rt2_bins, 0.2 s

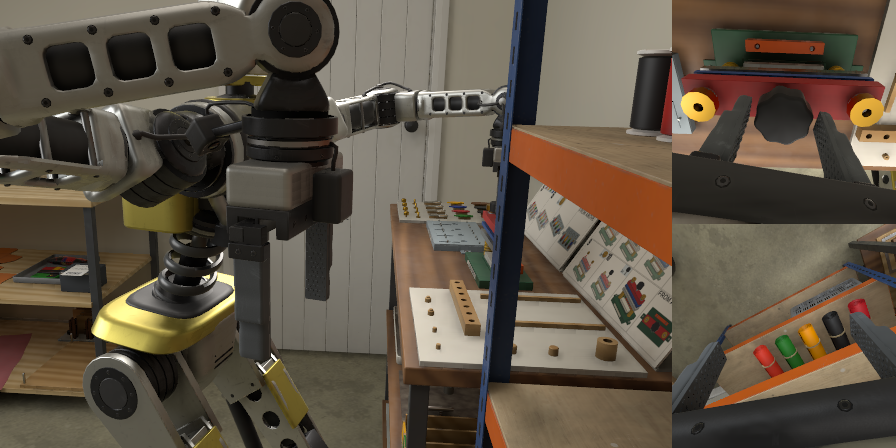R 291 -391 220, 0 0 -100, 0 100 0, 110. L 401 443 152, 0 0 -100, 7 -100 0, 56. Base. Camera 464 -788 399, -31 92 -24, 94 33 2

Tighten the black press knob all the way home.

0 128 128 128 128 128 128 0 128 128 128 128 128 205 125 128 128 128
